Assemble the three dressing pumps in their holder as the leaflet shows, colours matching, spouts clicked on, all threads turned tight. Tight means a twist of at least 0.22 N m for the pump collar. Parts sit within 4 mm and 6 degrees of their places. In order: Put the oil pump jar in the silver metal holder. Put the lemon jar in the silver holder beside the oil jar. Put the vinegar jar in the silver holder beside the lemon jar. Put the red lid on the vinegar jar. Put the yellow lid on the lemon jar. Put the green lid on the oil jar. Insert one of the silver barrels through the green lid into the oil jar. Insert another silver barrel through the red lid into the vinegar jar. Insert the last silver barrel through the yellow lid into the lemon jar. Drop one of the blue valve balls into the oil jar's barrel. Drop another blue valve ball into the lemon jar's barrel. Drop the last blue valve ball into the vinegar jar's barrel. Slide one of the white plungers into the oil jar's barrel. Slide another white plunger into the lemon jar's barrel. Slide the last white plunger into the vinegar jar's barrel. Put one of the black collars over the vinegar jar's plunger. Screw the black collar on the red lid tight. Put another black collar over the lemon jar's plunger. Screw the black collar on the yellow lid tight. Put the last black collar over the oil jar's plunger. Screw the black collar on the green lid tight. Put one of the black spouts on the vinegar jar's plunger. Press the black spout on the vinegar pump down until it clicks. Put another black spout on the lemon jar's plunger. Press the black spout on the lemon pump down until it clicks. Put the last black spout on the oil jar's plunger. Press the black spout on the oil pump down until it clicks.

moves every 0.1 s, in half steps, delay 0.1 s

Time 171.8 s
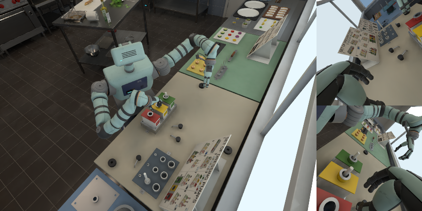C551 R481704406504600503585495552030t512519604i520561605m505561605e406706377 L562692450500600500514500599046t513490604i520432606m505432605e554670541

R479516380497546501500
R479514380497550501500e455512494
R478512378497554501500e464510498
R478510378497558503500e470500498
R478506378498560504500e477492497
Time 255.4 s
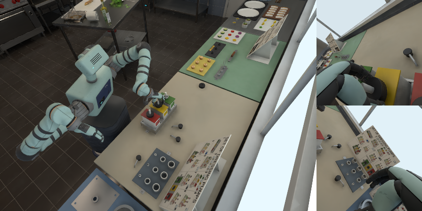C551 R413679351500600500594500467057t512505604i520574605m505574605e335679338 L487718433500600500405500469042t513489605i520434605m505434605e467656500

L497500503498580501500t500480496i499510498
L497498503498596501500e546582587
L500498504498604501500m500510498
L500498504498606501500
L497498503500608500500
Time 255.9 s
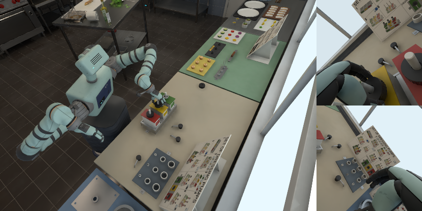C551 R413679351500600500594500467057t512505604i520574605m505574605e335679338 L486718433499600500414499552042t513489604i520435605m505434605e477676522

L497498503498608501500
L500498504498606501500
L501498504498606501500
L501498504499606503500
L501498502499608503500
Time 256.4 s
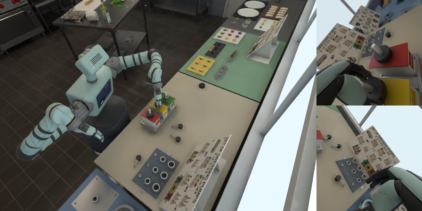C551 R413679351500600500594500467057t512505604i520574605m505574605e335679338 L486718434501600501490499599042t514489604i520434605m506434605e478690528

L499498503499608503500
L499498503501604502500
L498498501500582500500
L498498501500558500500
L497496503500530500500
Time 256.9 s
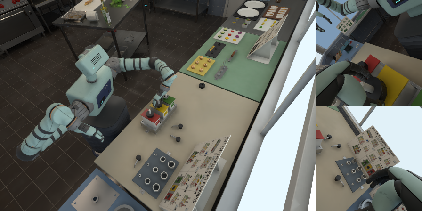C551 R413679351500600500594500467057t512505604i520574605m505574605e335679338 L487719434500600499575500567042t513489604i520434605m505434605e480695512

hold
L499496503502502499500t499481497
hold
L499496503500500500500
Lt499485498i500507499m500508498
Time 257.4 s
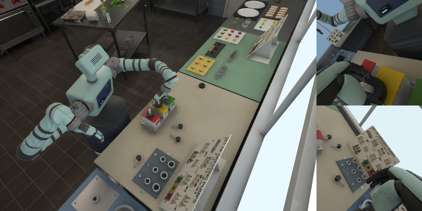C551 R413679351500600500594500467057t512505604i520574605m505574605e335679338 L487718434500600500583500556042t513489604i520434605m505434605e480695508

L499496503500504500500t500495500i500502500m500503500
L497496503500508500500t500501500i500499500m500499500
L497498503500498500500t500501500i500499500m500499500
L499498503500482500500t500501500i500498500m500498500
L499496503500464500500t500502500i500498500m500498500
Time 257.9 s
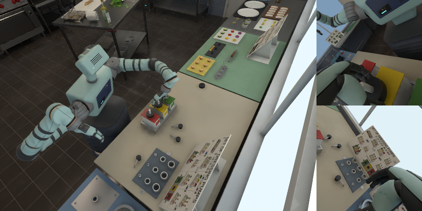C551 R413679351500600500594500467057t512505604i520574605m505574605e335679338 L487719434500600500581500558046t513491605i521432605m506431606e480695509

L500496504500448500500t500505500i499494500m500495500
L498498505500424500500i499494500m500494500
L497498503500404500500t500503500i500496500m500496500
L497498503500396500500t500501500i500499500m500499500
L499496503500394500500
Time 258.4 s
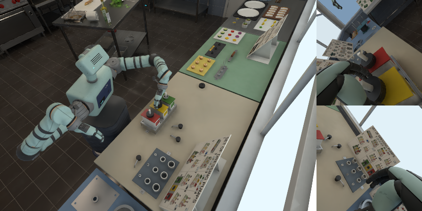C551 R413679351500600500594500467057t512505604i520574605m505574605e335679338 L487719434500600501517499598057t513495605i520426605m506426606e479693525

L498496501497394499500
L496498501497394499500e491448506
L497498503500394500500
L499496503500394500500
L498496501499394498500
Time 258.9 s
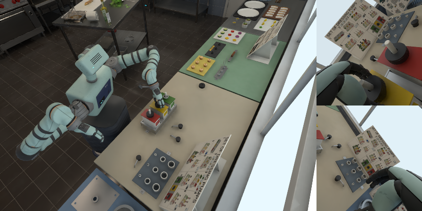C551 R413679351500600500594500467057t512505604i520574605m505574605e335679338 L486719434499600500432499574057t513495605i520426605m506426606e477680527

L500496500501394497500
L501496502502392499500
L499496503504396499500
L499494503503408497500
L499494503503424497500
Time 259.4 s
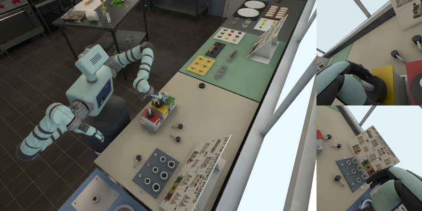C551 R413679351500600500594500467057t512505604i520574605m505574605e335679338 L487719433499600499403499475057t513495605i520426605m506426606e468657501

L498494505502442499500
L498494505502456499500e466472453
L499496503502476499500
hold
L499498503500500500500
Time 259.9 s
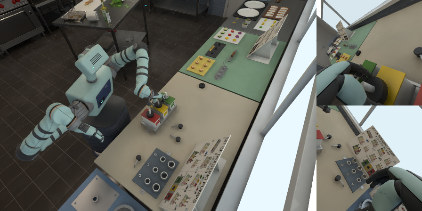C551 R413679351500600500594500467057t512505604i520574605m505574605e335679338 L486718434500600500417500444057t513495605i520426605m506426606e461651491

hold
hold
L497496503
Lt500496500i500505500m500505500
L498494501e493494492
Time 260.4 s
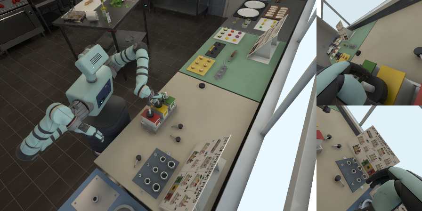C551 R413679351500600500594500467057t512505604i520574605m505574605e335679338 L486718434500600500417500444055t513495605i520427605m506427606e461651492

Lt500496500i500505500m500505500e487490490
L498496501t500496500i500505500m500505500
L498498501500502500500t500496500i500505500m500506500
L500498500500504500500t500496500i500502500m500506500e499500498
L499498503500504500500m500502499e500500500
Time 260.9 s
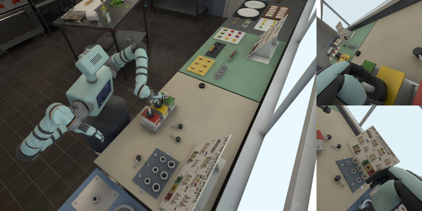C551 R413679351500600500594500467057t512505604i520574605m505574605e335679338 L486718433500600500416500445045t513491605i520433605m506434606e459649491

L498496501500506500500t501488499i500504500m500504499e503502501
L498498501500512500500t501481497i499508499m500508497
L499498503500518500500t501481497i499509499m500509498
L499498503498530501500t501480496i499511498m500512497
L499498503498548501500
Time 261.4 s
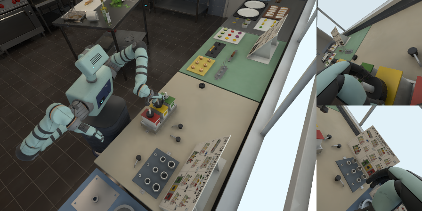C551 R413679351500600500594500467057t512505604i520574605m505574605e335679338 L486718433500600500410500456042t513489605i520434605m505434605e460649492

L497498503500570500500
L497498503498590501500e554562586
L497498503498602501500
L498498505498606501500
L497498503498606501500
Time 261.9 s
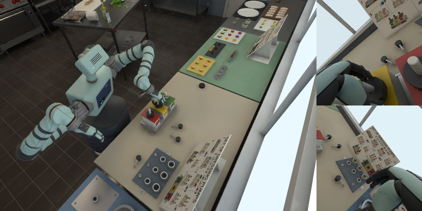C551 R413679351500600500594500467057t512505604i520574605m505574605e335679338 L486718433500600501406499534042t513489604i520435605m506435605e471661512

L497498503498606501500
L498498505498606501500
L500498504498608501500
L499498503499608503500
L499498503499606503500
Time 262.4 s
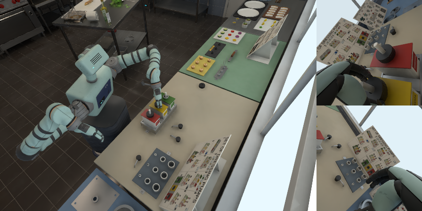C551 R413679351500600500594500467057t512505604i520574605m505574605e335679338 L486719434501600501490499599042t514489604i520435605m506435605e477684529

L501496502499606503500t499480496m500510497
L501496502499606503500
L498498501499592503500
L496498501499564503500
L496496501501546502500
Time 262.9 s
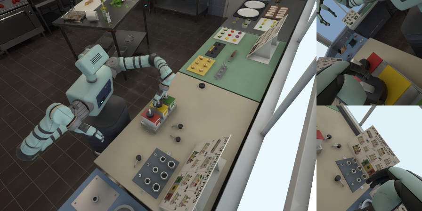C551 R413679351500600500594500467057t512505604i520574605m505574605e335679338 L486719434500600499569501572042t513489604i520435605m506434605e480692515

L499496503502540499500
L499496503500530500500
hold
hold
hold
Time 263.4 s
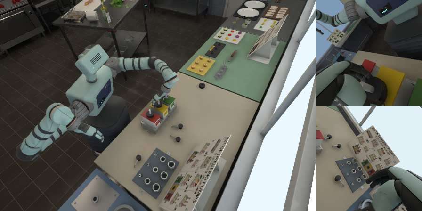C551 R413679351500600500594500467057t512505604i520574605m505574605e335679338 L486719434499600499583501556042t513489604i520435605m506434605e479692509

hold
L497496503502506499500t500490499i500505499m500505499
L497496503500508500500t501500500i500500501m500501500
L498498501499496498500t500501500i500499500m500499500
L499498503500482500500t500501500i500499500m500498500
L498496505500466500500t500501500i500498500m500498500
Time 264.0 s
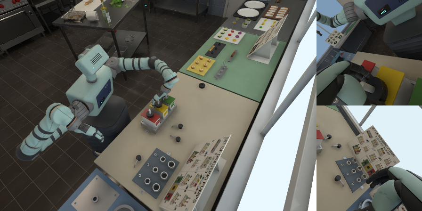C551 R413679351500600500594500467057t512505604i520574605m505574605e335679338 L486719433500600500582500557046t513491604i520433606m506433605e480692510

L498496505500448500500t500502500i500497500m500498500
L499498503500424500500t500505500i499494500m500494500
L499498503500404500500t500504500m500495500
L497496503500394500500t500502500i500497500
L497496503500394500500
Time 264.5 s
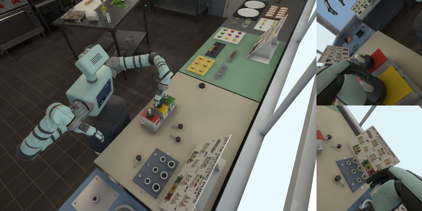C551 R413679351500600500594500467057t512505604i520574605m505574605e335679338 L487719434500600501528499596056t513495604i520427606m506427605e479688526

L497498503497394499500
L499498503497394499500
L498496501500394500500
L498496501500392500500
L499496503499392498500
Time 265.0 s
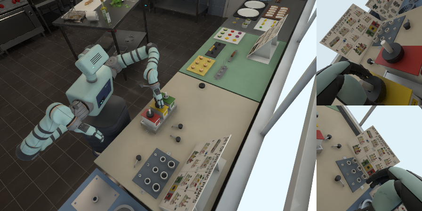C551 R413679351500600500594500467057t512505604i520574605m505574605e335679338 L486719434499600500433499574056t513495604i520427606m506426605e475671524

L499496503501394497500
L499496503504394499500
L501496502503394497500
L499494503503408497500
L499494503501424497500
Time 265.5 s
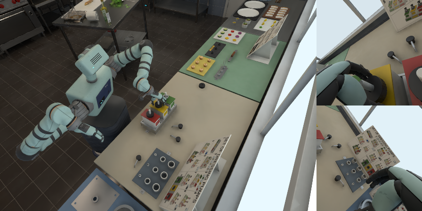C551 R413679351500600500594500467057t512505604i520574605m505574605e335679338 L486719433499600499401499483056t513495604i520427606m506426605e465653500

L499496503502440499500
L500496504502456499500
L499496503501476497500
hold
L497496503500500500500
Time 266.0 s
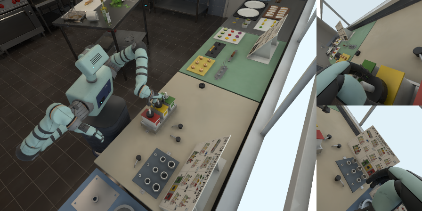C551 R413679351500600500594500467057t512505604i520574605m505574605e335679338 L486719433500600500417500444056t513495604i520427606m506426605e459649490

hold
L499496503t500496500i500502500m500503500
Lt500494500i500504500m500505500
L500496500500502500500t500494500i500504500m500505500
Lt500495500i500504500m500505500
